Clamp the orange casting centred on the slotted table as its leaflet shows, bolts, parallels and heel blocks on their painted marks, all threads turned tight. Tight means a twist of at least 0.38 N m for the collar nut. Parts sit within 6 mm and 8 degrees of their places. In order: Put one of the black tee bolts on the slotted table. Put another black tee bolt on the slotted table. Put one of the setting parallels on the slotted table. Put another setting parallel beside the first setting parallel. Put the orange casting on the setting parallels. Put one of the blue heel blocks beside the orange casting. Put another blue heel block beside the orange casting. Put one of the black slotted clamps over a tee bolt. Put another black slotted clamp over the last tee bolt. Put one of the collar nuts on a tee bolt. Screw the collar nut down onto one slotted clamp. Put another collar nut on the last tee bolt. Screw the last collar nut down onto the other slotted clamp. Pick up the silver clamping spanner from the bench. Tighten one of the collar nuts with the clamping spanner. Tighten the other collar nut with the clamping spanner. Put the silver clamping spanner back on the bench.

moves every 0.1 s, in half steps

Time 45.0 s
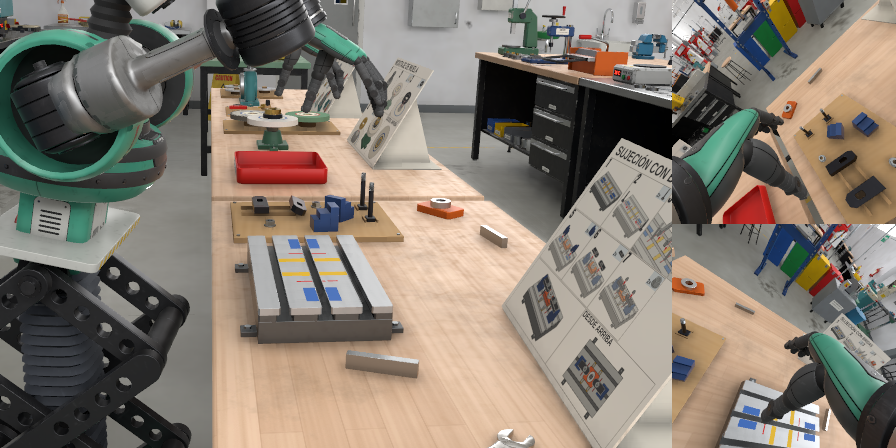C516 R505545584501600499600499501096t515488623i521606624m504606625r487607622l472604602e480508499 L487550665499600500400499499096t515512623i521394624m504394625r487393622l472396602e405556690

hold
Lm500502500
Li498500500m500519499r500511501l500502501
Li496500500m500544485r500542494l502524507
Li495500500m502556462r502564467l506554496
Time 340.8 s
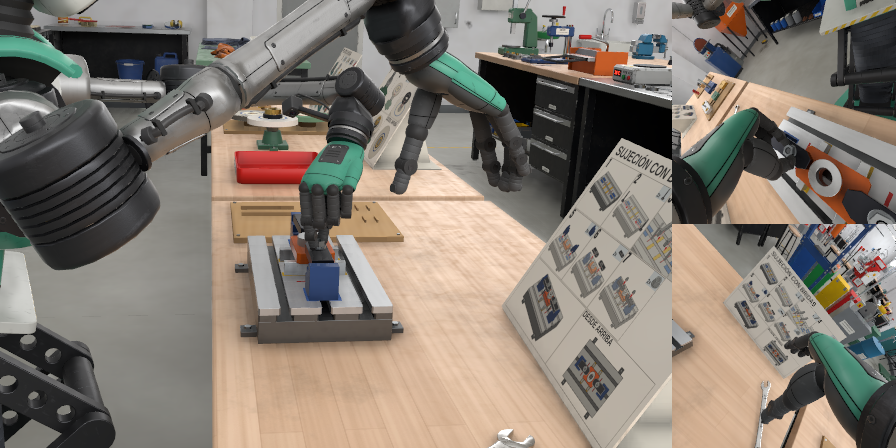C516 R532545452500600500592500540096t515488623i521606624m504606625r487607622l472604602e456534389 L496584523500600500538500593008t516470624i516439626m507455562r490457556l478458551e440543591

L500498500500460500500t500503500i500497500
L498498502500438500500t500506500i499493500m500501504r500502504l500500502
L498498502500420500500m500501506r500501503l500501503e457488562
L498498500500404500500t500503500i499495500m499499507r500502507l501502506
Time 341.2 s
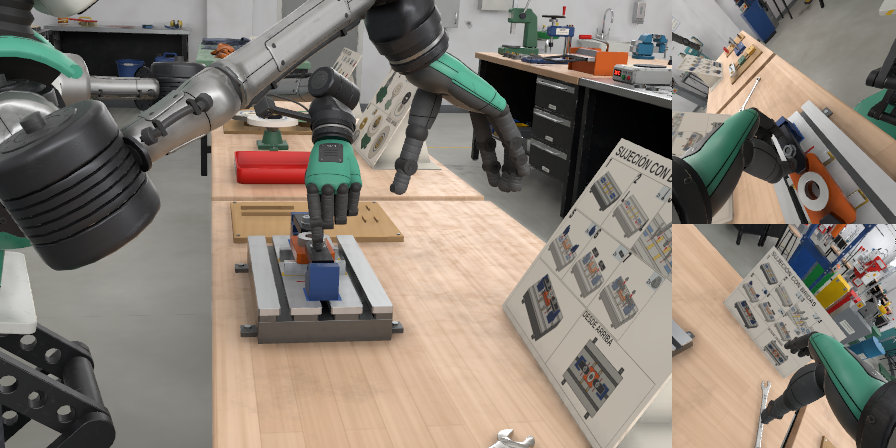C516 R531545452500600500592500540096t515488623i521606624m504606625r487607622l472604602e456534389 L496584524499600501493499600016t515475624i516432626m507456567r490458559l478459553e435542600

L500496500498396498500m499500506r500500504
L500496498498398498500m500500506r500500504l500500503e461452541
L498496498498402498500m500501504r500500502l500500502
L498498496498404500500m500500502r500500502l500500502e489460507
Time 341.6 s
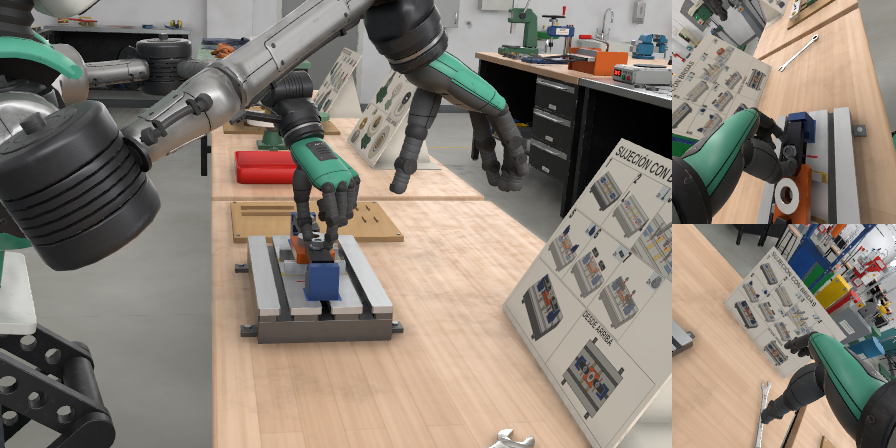C516 R531545452500600500592500540096t515488623i521606624m504606625r487607622l472604602e456535390 L496584524500600501430499572017t515476624i515431626m506457573r490459564l478460558e427534608

L498498498498404500500m500500501l501501502e503482494
L500500498500402500500r500501501l500500501
L500500498500396500500m500500501r500501501l500500501
L502500498500390500500
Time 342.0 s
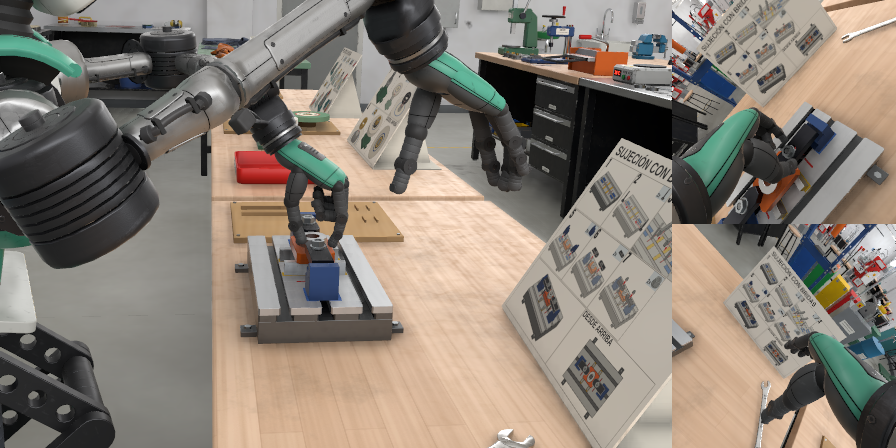C516 R531545452500600500592500540096t515488623i521606624m504606625r487607622l472604602e455534389 L496584524499600500402499520017t515476624i515431626m506457574r490459565l478461559e430530605

L502498498500388500500r500501501e556484429
L502498500502388502500e558480414
L500500500502388502500e555478405
L498500500502392502500
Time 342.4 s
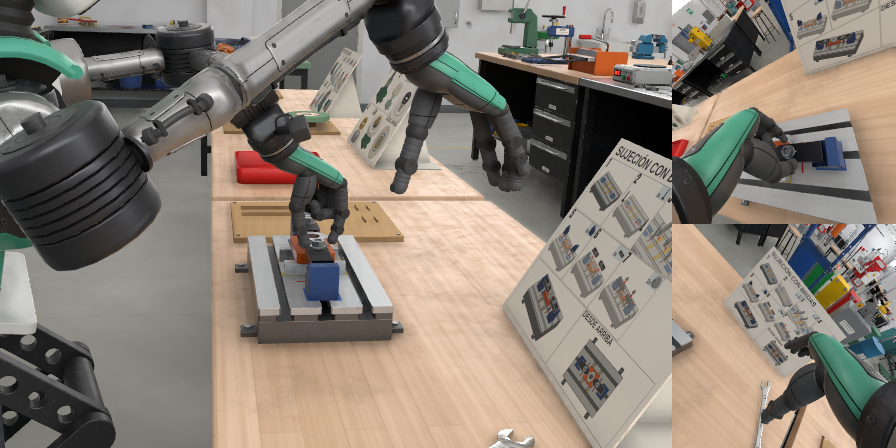C516 R532545452500600500592500540096t515488623i521606624m504606625r487607622l472604602e456535390 L496584524501600499421500439017t515476624i515431626m506457574r490460566l478461560e440527590

L498500498502402504500e537486411
L498500498502418504500e525478424
L500498500502440502500
L498500500500460502500
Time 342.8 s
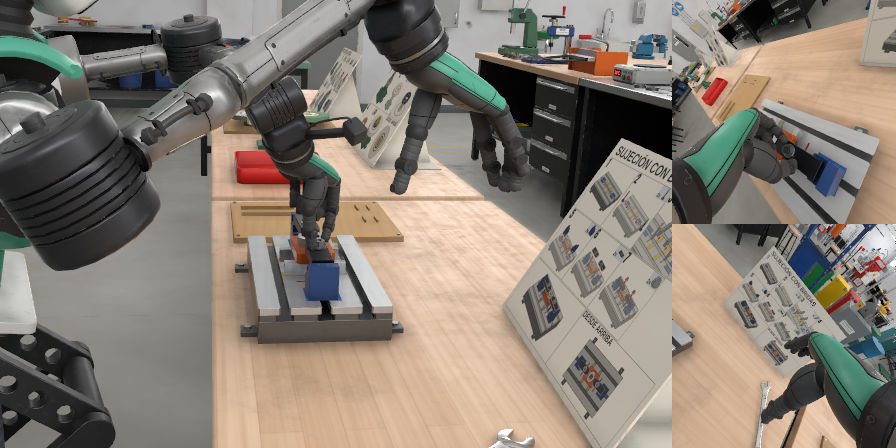C516 R532545452500600500592500540096t515488623i521606624m504606625r487607622l472604602e456534390 L496584523500600500461500408017t515476624i515431626m506457574r490460566l478461560e445524575

L498500500500478502500
L498500500500490500500
hold
hold
L500498500
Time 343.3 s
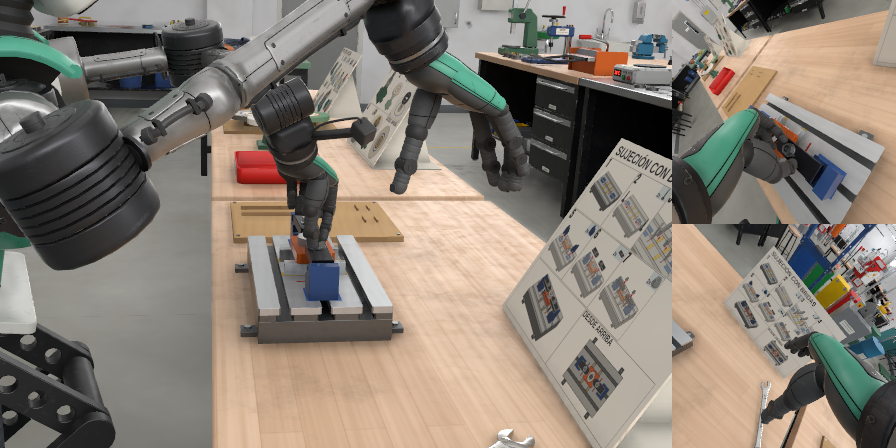C516 R531545452500600500592500540096t515488623i521606624m504606625r487607622l472604602e456534389 L496584523500600500468500405017t515476624i515431626m506457574r490460566l478461560e446525573

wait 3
L500500502500498500500t500495500i500506500
L500500504
L499502504500502500500i500506500
L498502502500506500500t499496500i500507500
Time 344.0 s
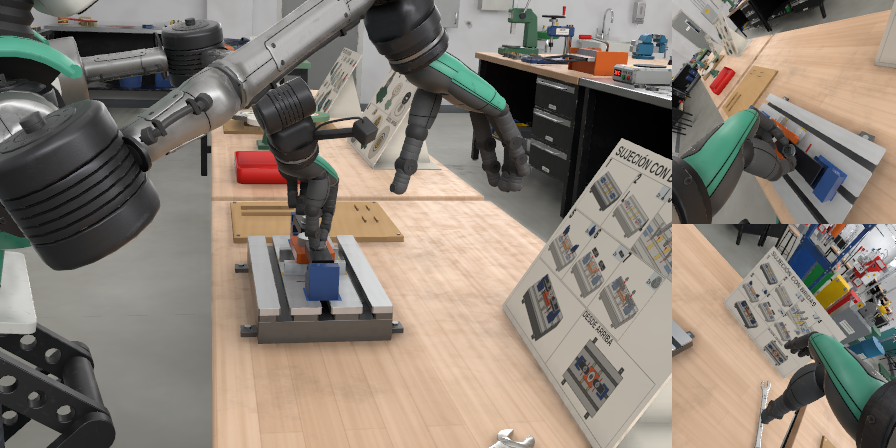C516 R531545452500600500592500540096t515488623i521606624m504606625r487607622l472604602e456534389 L496584524500600500468500405010t515471624i515436626m506457574r490460566l478461560e446525574

L500500502500506500500t499496500i500506500
L500498500500508500500t500496500i500501500
L500500498500520500500t500499500i500503499e493484511
L500500498500538500500t501495498i502508497m500500499r500500499l500500499e487470522
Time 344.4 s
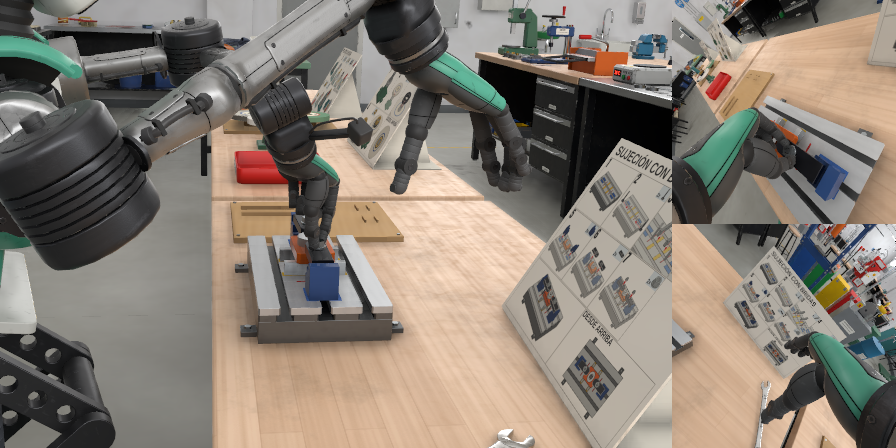C516 R532545452500600500592500540096t515488623i521606624m504606625r487607622l472604602e456534389 L496584524500600500461500408006t515469625i515439626m506457574r490460566l478461560e445524575

L498498500500562500500t501492497i502513496m500500497r500500497l500500497
L498498500500580500500t500490497l501500497
L498498500500596500500t500489497i502512496m500500497r500500497
L500498500500606498500t500487496i502512496m500500497r500500497l501499498
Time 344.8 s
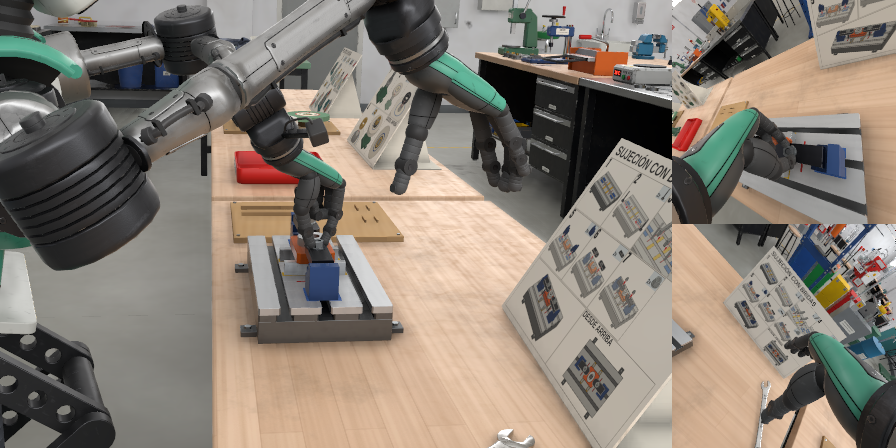C516 R531545452500600500592500540096t515488623i521606624m504606625r487607622l472604602e456534389 L496584524499600500426500432005t516469624i516441625m506456572r490460563l479461557e441521586

L498498500500610498500i502513496m500500497l500500498
L498498500498612498500m500500497r500500497l500500498
L498498500498612500500m500500497r500500497l500500498e447518573
L500498500498610500500
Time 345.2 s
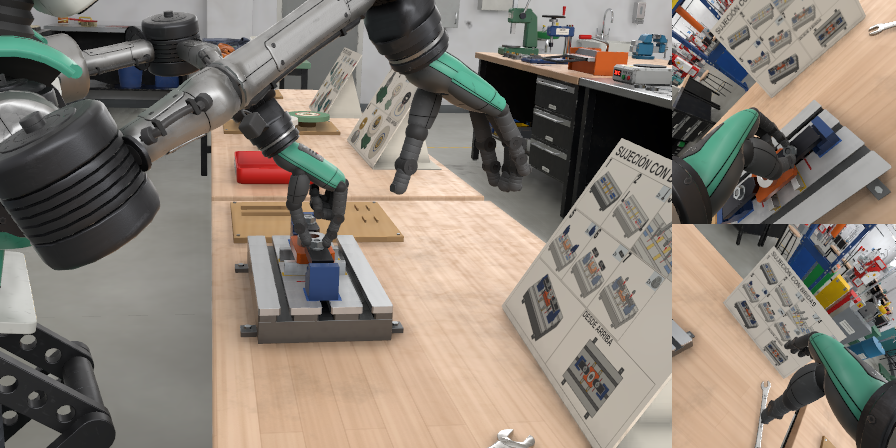C516 R531545452500600500592500540096t515488623i521606624m504606625r487607622l472604602e455534389 L496584524499600501401499512004t516468624i516441626m507456568r490460560l479460554e431524602

L500498500500604498500m500500497r500499498l500499498
L500498502498596498500
L500498502498592500500t499488496m500500497r500499498l500499498
L502498502498592500500
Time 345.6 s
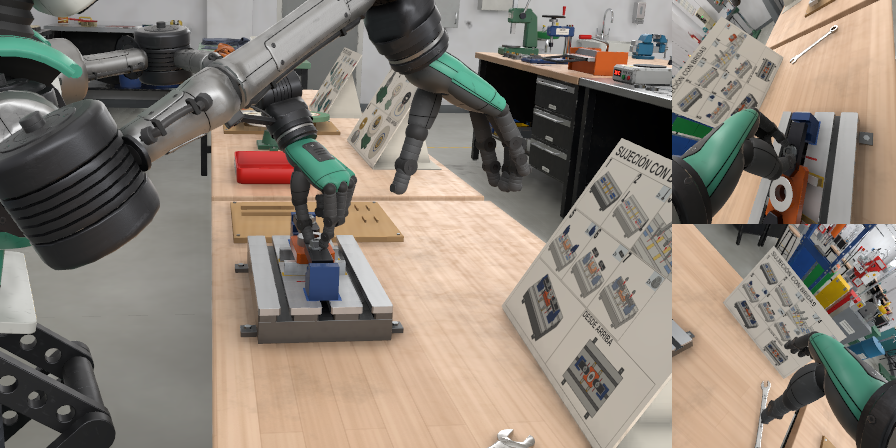C516 R531545452500600500592500540096t515488623i521606624m504606625r487607622l472604602e455534389 L496584524500600501431499572004t516468624i516441626m507456565r490459558l478459552e427530608

L502500502500596500500
L500500502500602502500m500499498r499499499l500499499
L500500500500604502500e546538448
L500500498498600502500
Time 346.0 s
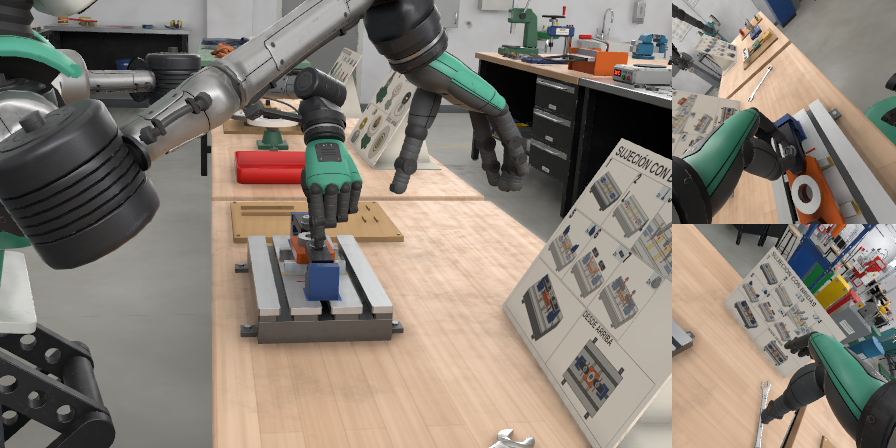C516 R531545452500600500592500540096t515488623i521606624m504606625r487607622l472604602e455534389 L496584524500600501492499600005t515468624i516441626m507455563r490459556l478458551e433540602

L500500498498586500500r500498500
L498500498500564500500
L498500498502542500500e525494461
L500500500502524502500
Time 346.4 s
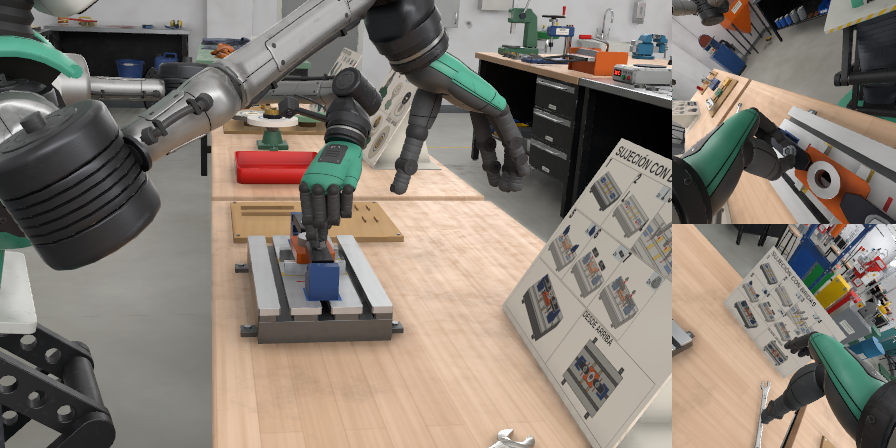C516 R532545452500600500592500540096t515488623i521606624m504606625r487607622l472604602e456534389 L496584524500600500538500592005t515469624i516442626m507455562r490457556l478458551e440542592

L500500500502512502500
hold
hold
L500500500500498500500t500489497i502512496
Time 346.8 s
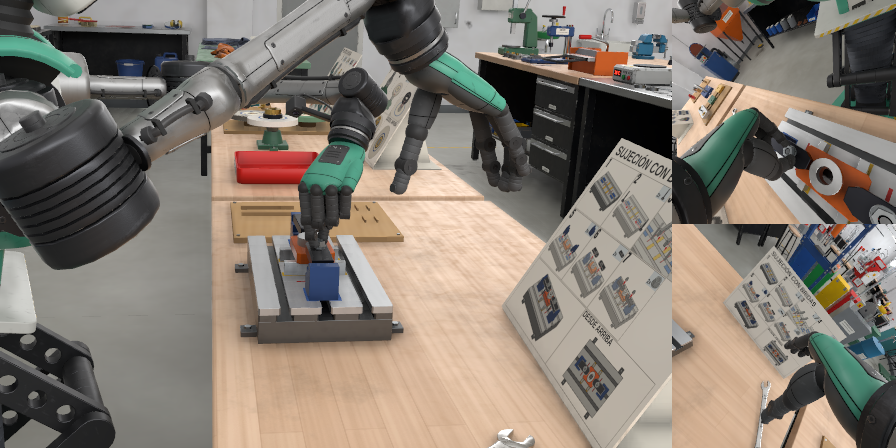C516 R531545452500600500592500540096t515488623i521606624m504606625r487607622l472604602e455534389 L496584524499600500543500590005t515469624i516442626m507455562r490457556l478458551e441541589

L500498500500496500500t500495499i501505498
L500498500500494500500t500501500i500499500
L500498500500490498500t500501500
L500498500500476498500t500502500i500498500
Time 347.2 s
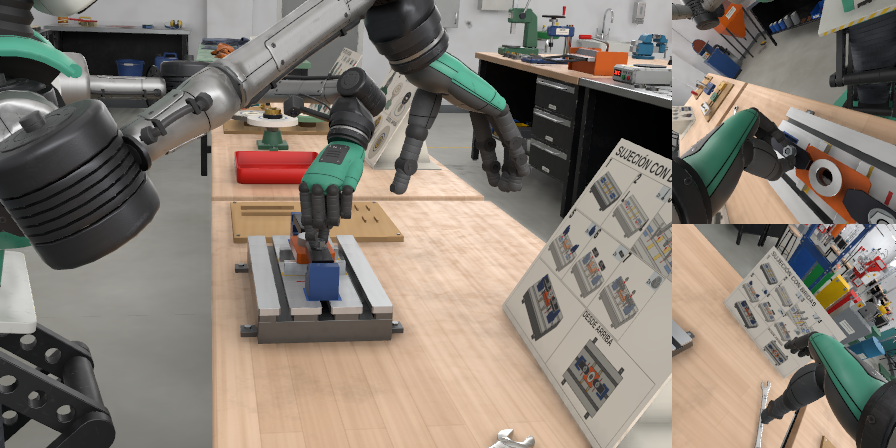C516 R532545452500600500592500540096t515488623i521606624m504606625r487607622l472604602e455534389 L496584523500600500539500592008t515470624i516440626m507455562r490457556l478458551e440541591

L500498500500460500500t500502500i500498500
L498498502500440500500t500504500i499496500e468492550
L498498502500420500500t500506500i499491500m500501505r500502503l501502502
L498496502498404500500t500504500m500501504r500501503l500501503
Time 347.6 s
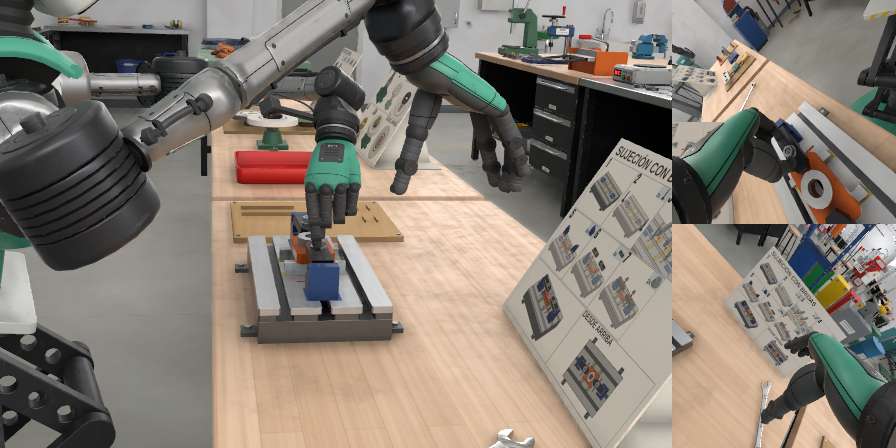C516 R532545452500600500592500540096t515488623i521606624m504606625r487607622l472604602e456534389 L496584524500600501501499600013t515474624i515436626m507455563r490457557l478458551e435540600

L500496500498396500500t500501500m500501508r500502507l501502506e452456552
L500496498498398498500i500499499m500500503r500500504l500501503
L498496496498404498500m500502504r500500504l501502504
L498500496498408500500i500501500m500501504r500500502l501501503
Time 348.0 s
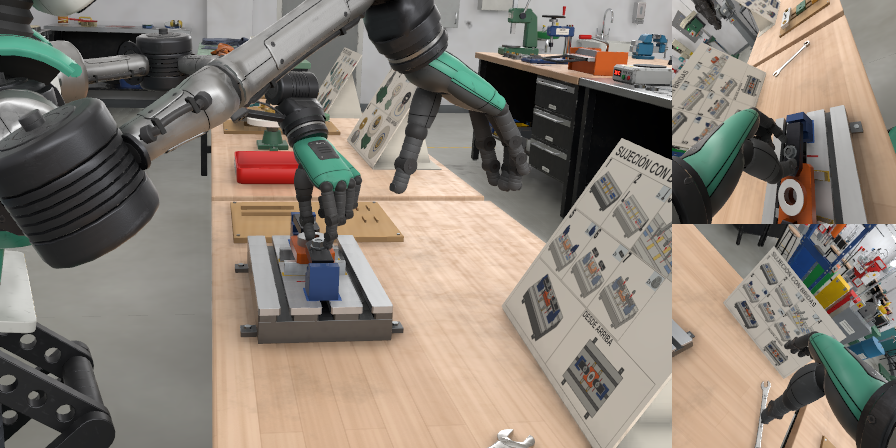C516 R531545452500600500592500540096t515488623i521606624m504606625r487607622l472604602e455534389 L496584524499600500437499578016t515475624i515431625m507457569r490459563l478461556e427530608

L500498498500408500500r500500502
L500498498500406500500r500500502l500500502
L500498498500400500500m499499502r500501501
L500500498500392500500r500501501
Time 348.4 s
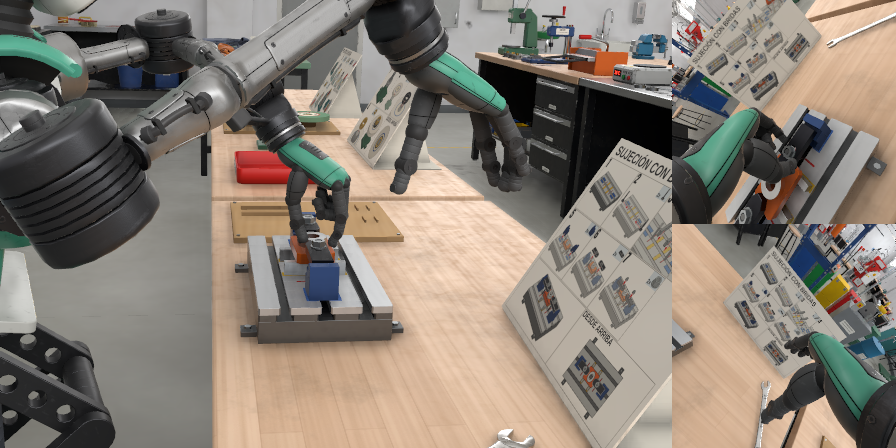C516 R531545452500600500592500540096t515488623i521606624m504606625r487607622l472604602e455534389 L496584524499600500403499524016t515475624i515431626m507457573r490459565l479461559e429522604

L502500500500388502500r500501501
L502500500500388502500e556486414
L502500500502388502500
L500500500502390502500
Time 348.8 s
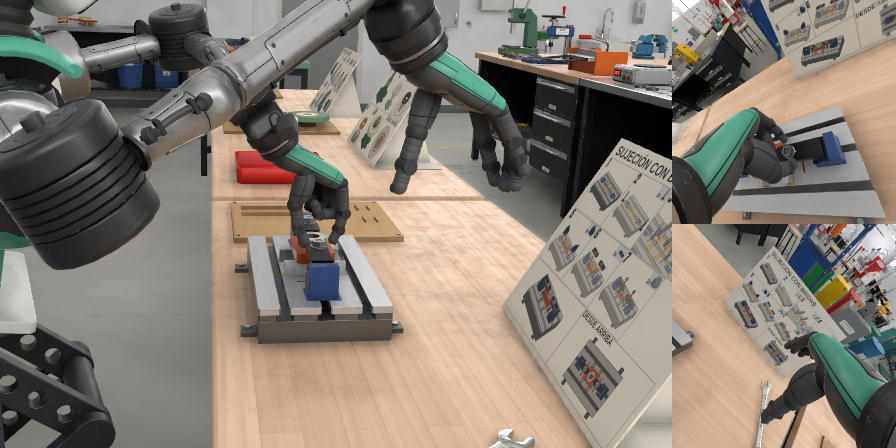C516 R531545452500600500592500540096t515488623i521606624m504606625r487607622l472604602e456534390 L497584524500600499414499450016t515475624i515431626m506457574r490460566l479461559e439520589

L498500500502400502500e540508416
L498500500502414502500
L498500500502436504500
L498500498500456504500e516524466
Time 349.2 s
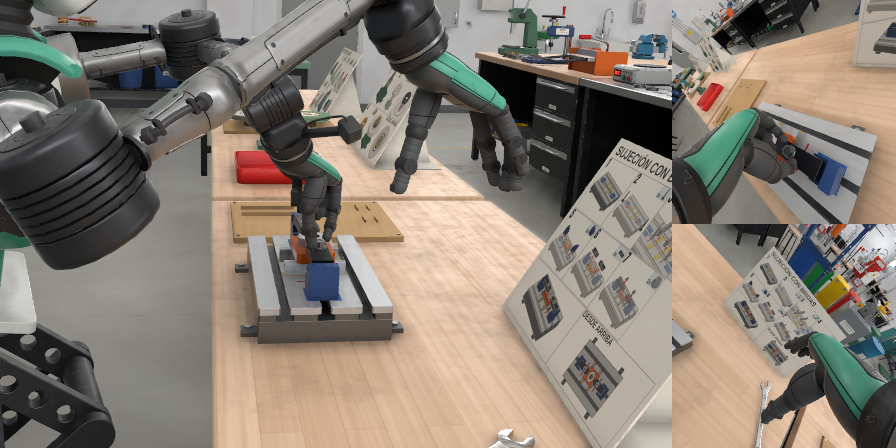C516 R531545452500600500592500540096t515488623i521606624m504606625r487607622l472604602e456534389 L497584524501600500453500412016t515475624i515431626m506457574r490460566l479461559e445522576

L498500500500476502500
L498500500500488500500
hold
hold
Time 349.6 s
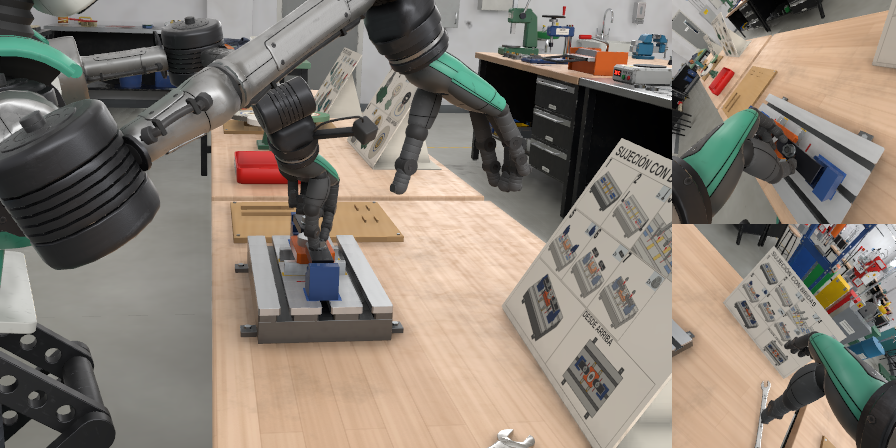C516 R531545452500600500592500540096t515488623i521606624m504606625r487607622l472604602e455534389 L496584524500600500468500405016t515475624i515431626m506457574r490460566l479461559e446525573

L498502502500490500500i500502500
L499502504500482500500t500496500i500506500
hold
L500502502t500496500i500506500
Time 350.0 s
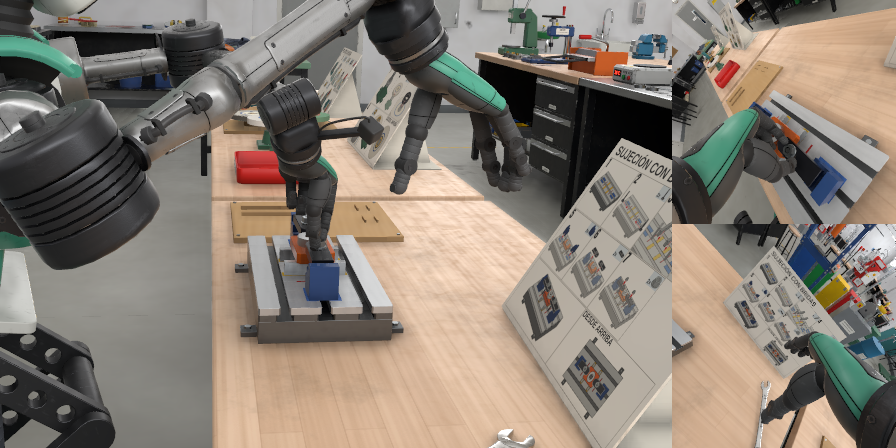C516 R531545452500600500592500540096t515488623i521606624m504606625r487607622l472604602e455534389 L496584524500600500475500403013t515473624i515434626m506457574r490460566l479461559e446526572

L498502500500504500500t500496500i501506500
L498502500500508500500i501506500
L498500500500522500500t500497500i501507499
L500500500500538500500t499500500i500503499e489472522
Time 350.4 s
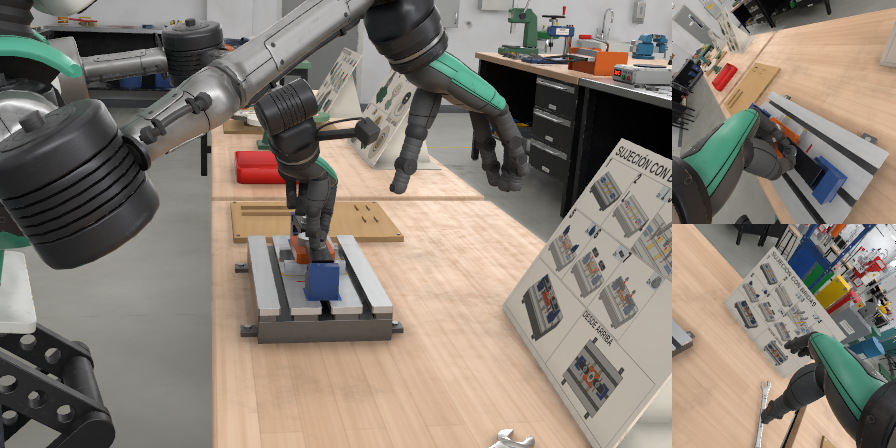C516 R531545452500600500592500540096t515488623i521606624m504606625r487607622l472604602e455534389 L496584524500600500469500405006t515470624i516440626m506457574r490460566l479461559e446525574

L500500498500562500500t500495499i501507498m500500499r500500499l500500499e480462537
L500498498500580500500t501489497i502510496m500500497r500500497l501500497
L498498498500592500500t501486496i502513496
L498498500500598500500t500487496m500500497r500500497
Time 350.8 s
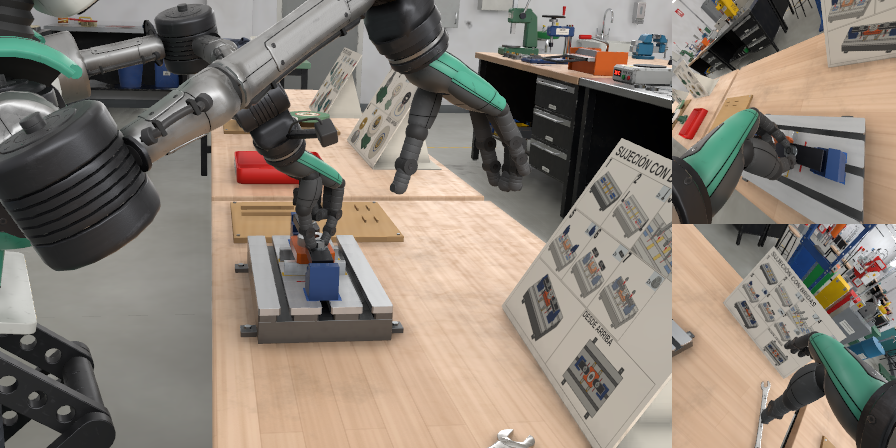C516 R532545452500600500592500540096t515488623i521606624m504606625r487607622l472604602e456534389 L496584524499600500427500432005t516469624i516441625m506457572r490460564l479461557e441520584

L498498500500602498500t500487496i502513495m500500497r500500497l501500497
L500498500500604498500i502514495m500500497
L498498500498604498500m500500497r500500497e449512575
L498498500498602500500m500500497r500500497l500500498
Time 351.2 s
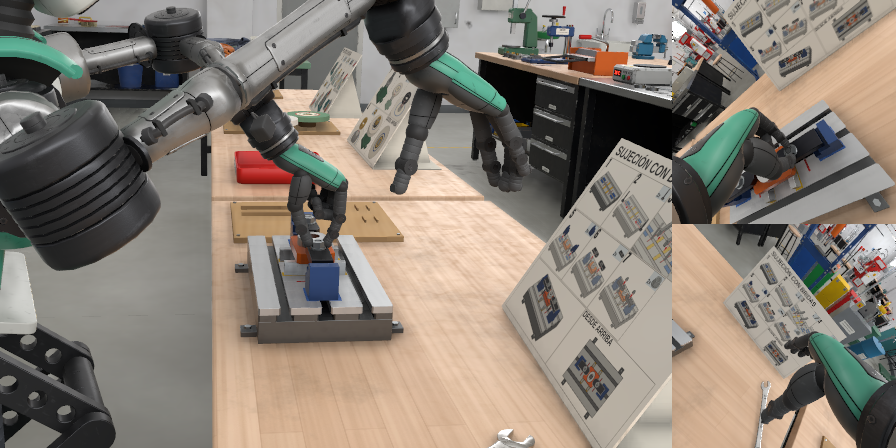C516 R532545452500600500592500540096t515488623i521606624m504606625r487607622l472604602e456534389 L496585524499600501400499496004t516468624i516441626m506456569r491460561l480461554e433522599

L498498500498600500500
L498498500498598500500t499489497m500500497r500499497l500499498
L498498500498596498500
L498498500498594498500m500500497
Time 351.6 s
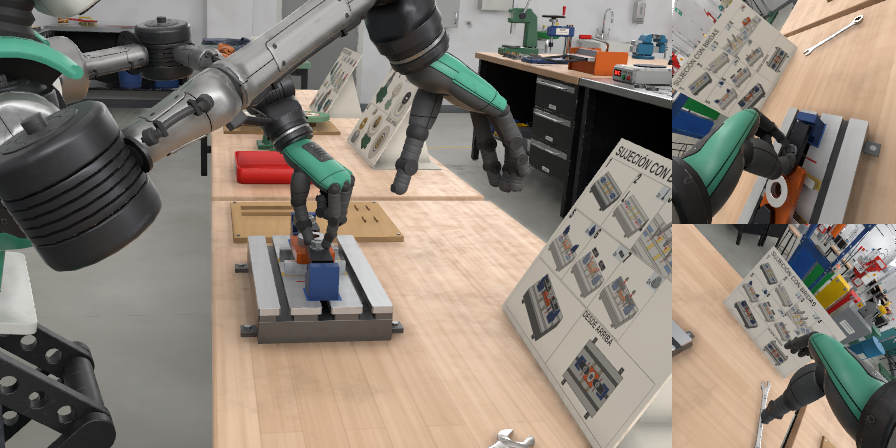C516 R532545452500600500592500540096t515488623i521606624m504606625r487607622l472604602e456535389 L496585524500600501420499560004t517467624i515440626m506456566r491459557l479460552e427527607

L498498502500594500500
L498500502500596502500t498490497i503516495m500499498r499499499l500499499
L498500500500596502500e534546468
L498500500498592502500
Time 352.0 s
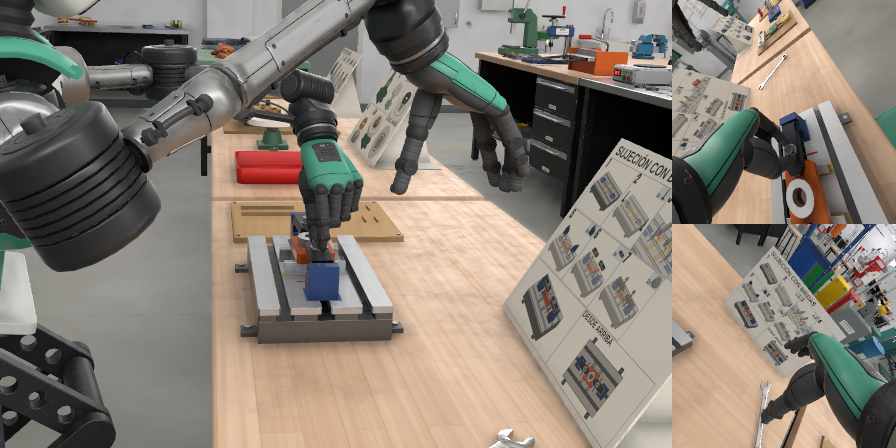C516 R532545452500600500592500540096t515488623i521606624m504606625r487607622l472604602e456535389 L497584524500600501473499596004t517467624i516439626m506455563r490459556l479459551e430537605

L496500500498576502500
L496500502498556502500r500498499l500499500
L496500502500536502500
L496500502502520502500
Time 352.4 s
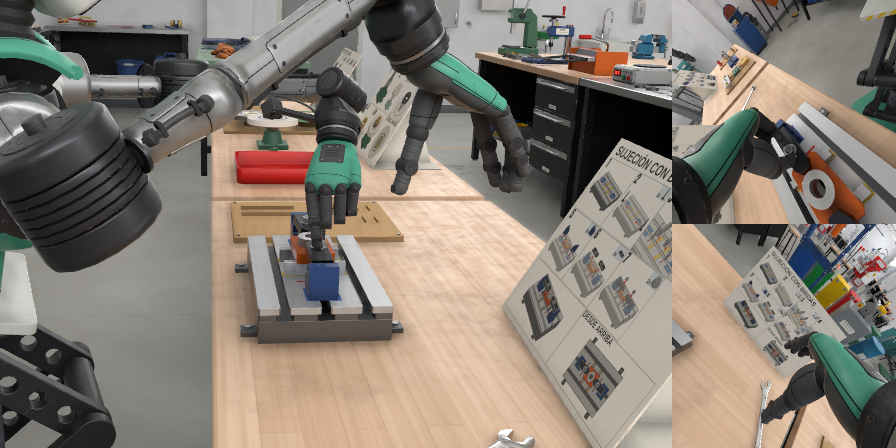C516 R532545452500600500592500540096t515488623i521606624m504606625r487607622l472604602e456535390 L497584523500600499514501599005t516467624i516440626m506455563r490457556l478458551e436541597

hold
hold
L498498500500500500500
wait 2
L498500502
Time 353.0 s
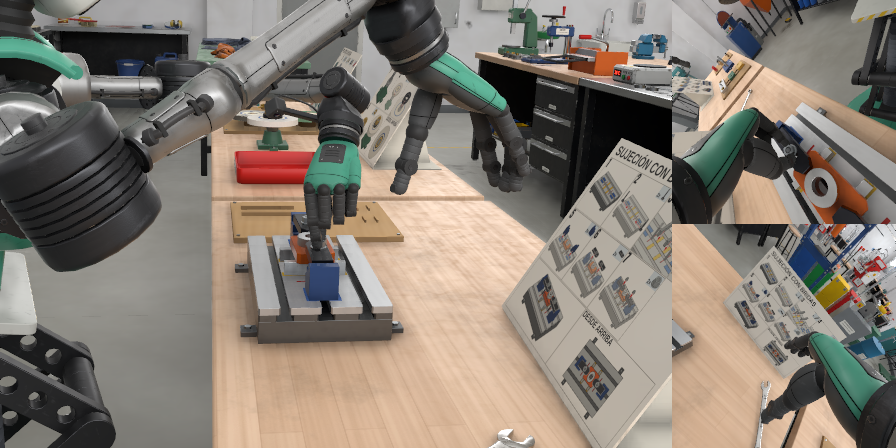C516 R532545452500600500592500540096t515488623i521606624m504606625r487607622l472604602e456535390 L497584523501600500518500598005t516468624i516440626m506455563r490457556l478458551e437541597

hold
L498498500500500500500
hold
Lt497489496
hold
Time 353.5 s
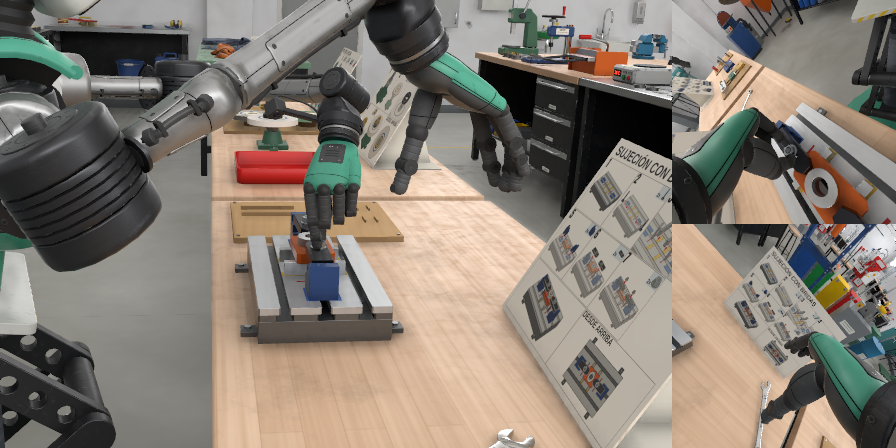C516 R532545452500600500592500540096t515488623i521606624m504606625r487607622l472604602e456535390 L497584523501600499518500598005t516468624i516440626m506455563r490457556l478458551e437541597

Lt498493498i501510497
Lt500498500i500502500
Lt500501500i500499500
Li500499500
L500500500t500502500i500498500
Lt500503500i500498500
Lt500507500i500492499m500500502r500501502l500501501
Li500490498m500500504r500504503l501503503
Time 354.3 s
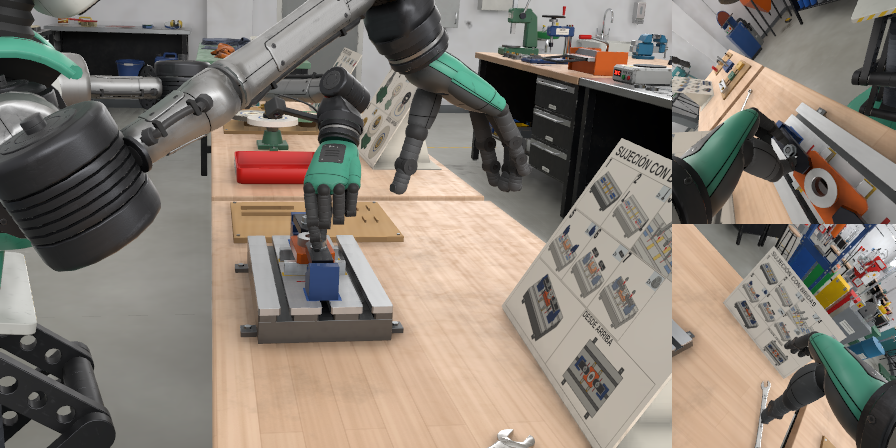C516 R531545452500600500592500540096t515488623i521606624m504606625r487607622l472604602e456535390 L497584523501600500518500598011t516472624i516436626m506455563r490457556l478458551e437541596

Lt499503500i499493499m500501504r500501505l501502505
Li499498500m500501507r500501504l500501503
Li499502500m500501507r500498505l500500502
Li500502500r500501505l500500502
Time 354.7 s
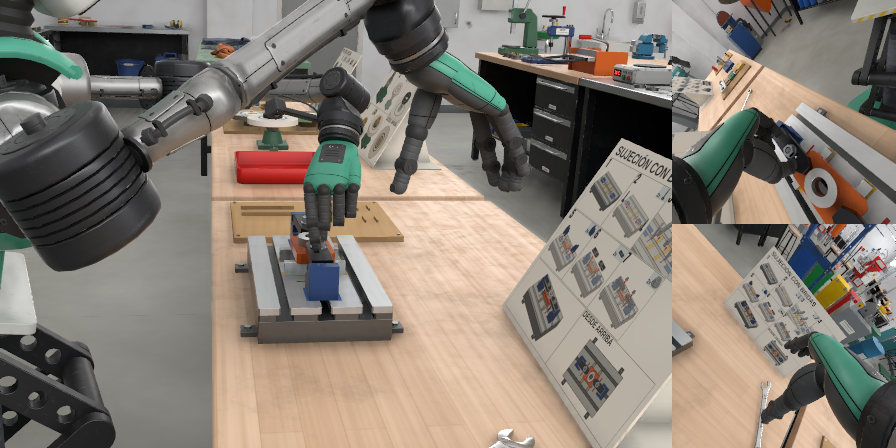C516 R531545452500600500592500540096t515488623i521606624m504606625r487607622l472604602e456535390 L497584523501600500518500598017t515476624i515430625m506457572r490459562l478461555e437541596

Lm500500502
Lm500500502r500501503
Li500501500l500500502
hold
Rm500497500
Ri498500500m500480498r500487501l500497502 Ll501500501
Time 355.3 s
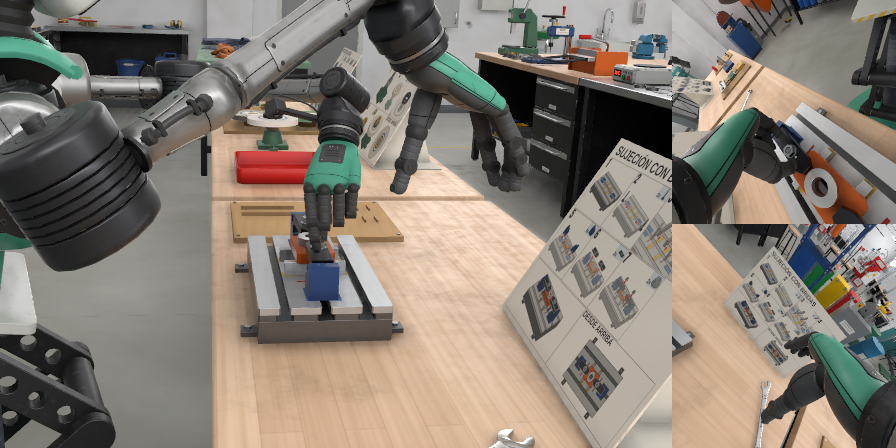C516 R531545452500600500592500540096t515488623i521606624m504606625r487607622l472604602e456535390 L497584523501600500518500598016t515475624i515431625m506457574r490460566l478461558e437541596

Ri496500500m500453483r500460494l502476507
Ri495500500m502443459r502439468l506444494
Ri496500500m502459454r503448451l507438465 Ll500500501
Rm502483466r502474452l505460454
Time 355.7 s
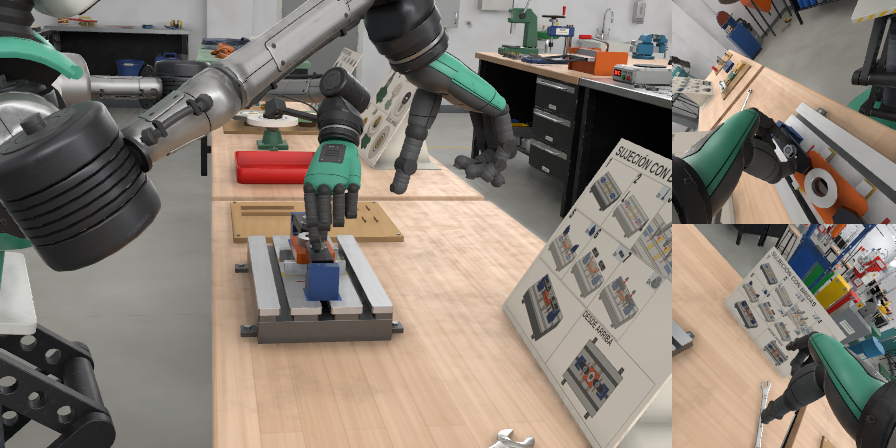C516 R531545452500600500592500540073t515488623i516605624m505547589r489546594l477550598e456535390 L497584523501600500518500598016t515475624i515431625m506457574r490460566l479461559e437541596

Rr501494473l502489463
Rm500499495l500500487
Rl501500497
Rm500500499r500500499l501500498
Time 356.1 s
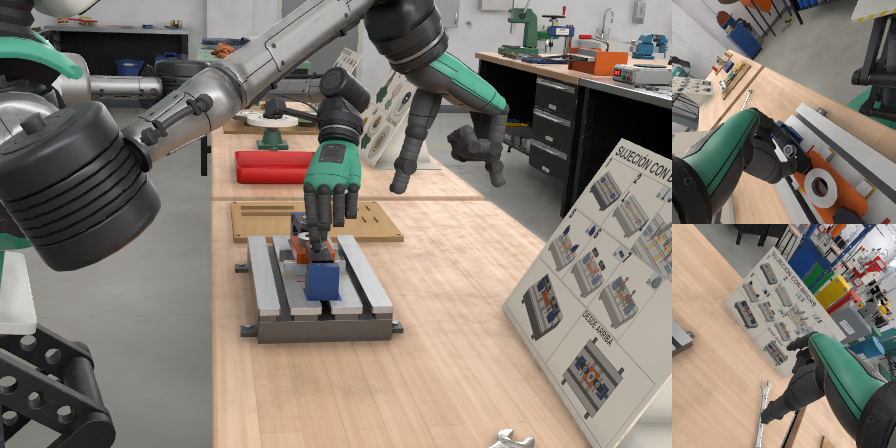C516 R531545452500600500592500540072t515488623i515605624m506543575r490540567l479538562e456535390 L497584523501600500518500598016t515475624i515431625m506457574r490460566l479461560e437541596

R501500506504502501500
R502500514510504501500
R503500524516506502500
R502500532523506503500l500501499
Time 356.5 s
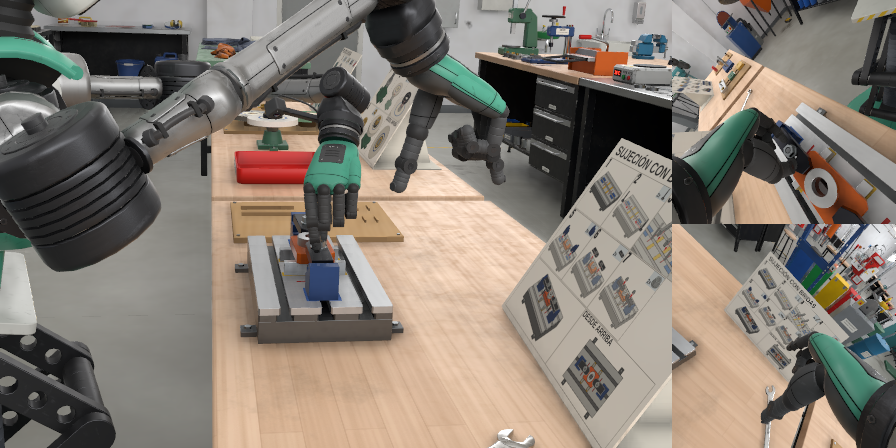C516 R532545456499600508593498538072t515488623i515605624m506543574r490540566l479538560e456535390 L497584523501600500518500598016t515475624i515431625m506457574r490460566l479461560e437541596

R503498540529510505500
R501496544535512506500
R500494550541514509500
R499490555548518510500
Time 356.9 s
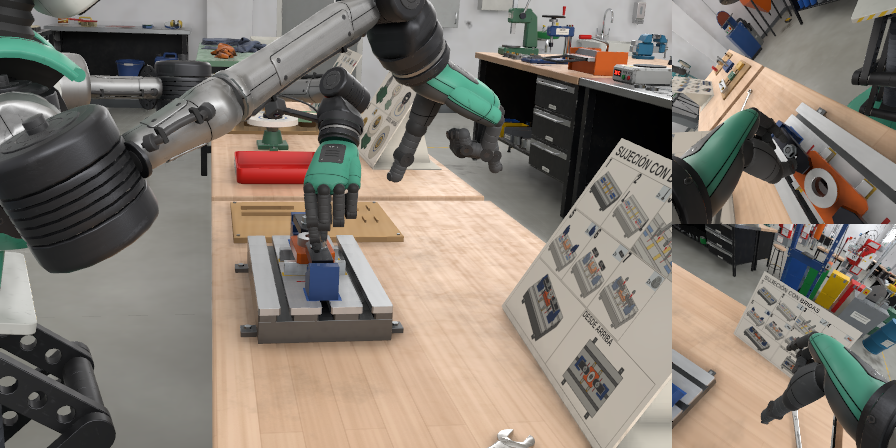C516 R532544466496594533596494528072t515488623i515605624m506543574r490540566l479539560e455535389 L497584523501600500518500598016t515475624i515431625m506457574r490460566l479461560e437541596

R499484559554520513500
R498478563561522517500
R498472563565522522500
R497464561570524528500
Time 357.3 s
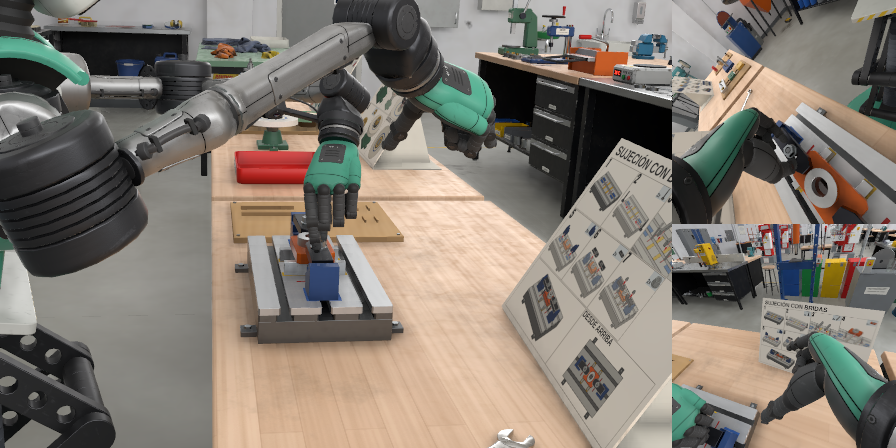C516 R532539479494576565599496514072t515488623i515605624m506543574r490540566l479539560e454536389 L497584523501600500518500598016t515475624i515431625m506457574r490460566l479461560e437541596

R499458555577524535500
R498452549582524540500
R501446538586524546500
R505440526591524551500
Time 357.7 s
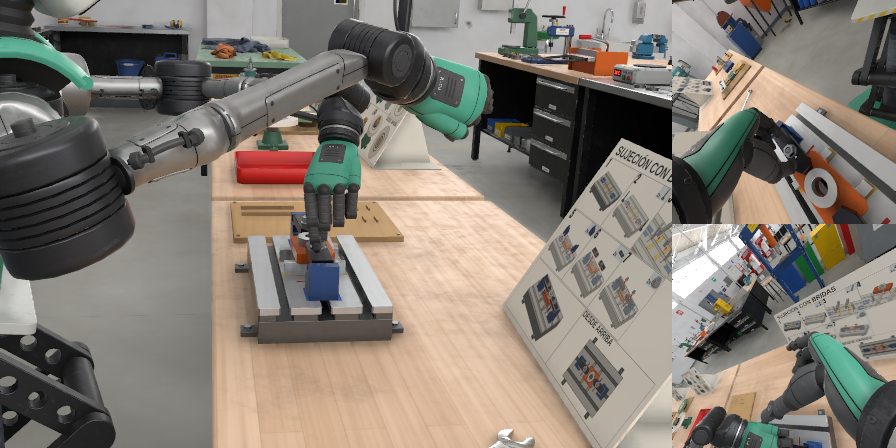C516 R532528490494528596598519501072t515488623i515605624m506543574r490540566l479539560e452536388 L497584523501600500518500598016t515475624i515431625m506457574r490460566l479461560e437541596

R509440511596522557500
R516440496600520560500
R522446479605520564500
R527454460607518567500
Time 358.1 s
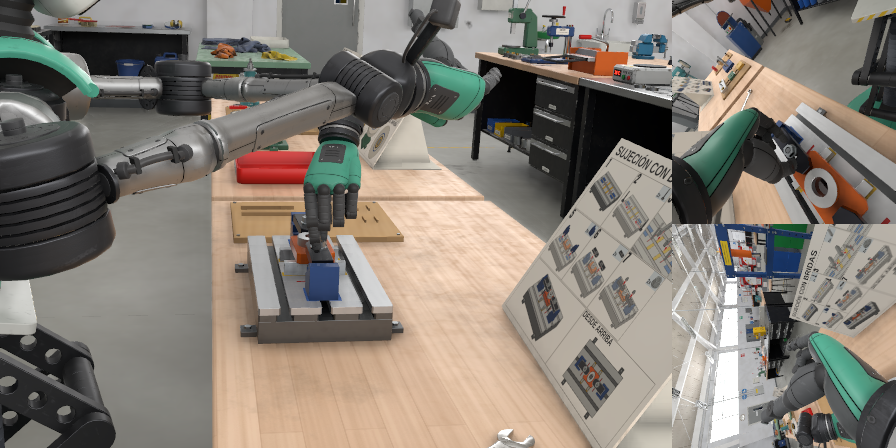C516 R536512489514453587581556517072t515488623i515605624m506543574r490540566l479539560e449536386 L497584523501600500518500598016t515475624i515431625m506457574r490460566l479461560e437541596

R529464444611514567500
R534478429613512567500
R534492417617512562500
R533510405620510560500
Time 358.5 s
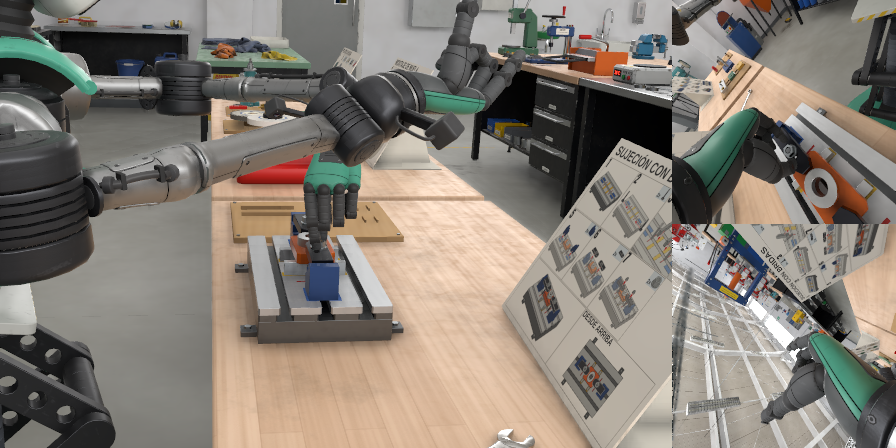C516 R544507472550419530557557559072t515488623i515605624m506544574r490540566l479539560e447537385 L497584523501600500518500598016t515475624i515431625m506457574r490460566l479461560e437541596

R534520399626510557500e492494499
R542516416628506557500
R552506447620502554500
R556506479609498549500
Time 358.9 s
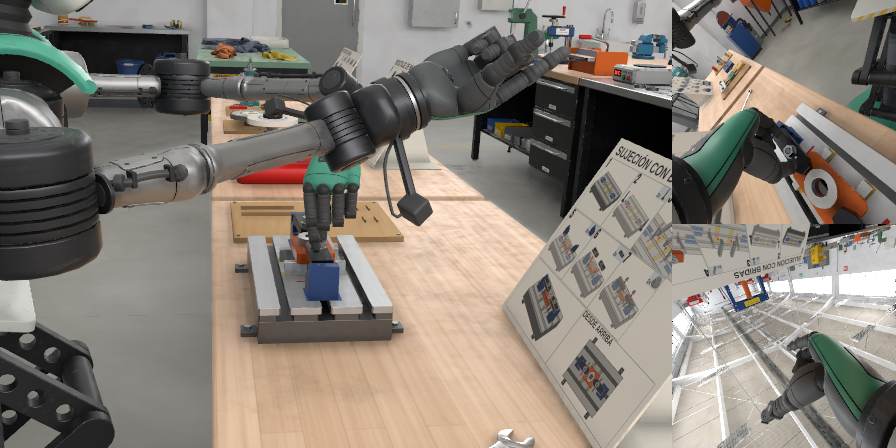C516 R553511455575440472546516587072t515488623i515605624m506544574r490540566l479539560e449537386 L496584523501600500518500598016t515475624i515431625m506457574r490460566l479461560e437541596

R552508500601498548500
R542518515597496550500e554504532
R531526526593496551500e552506532
R521534536591496553500e551508534 Le502506500
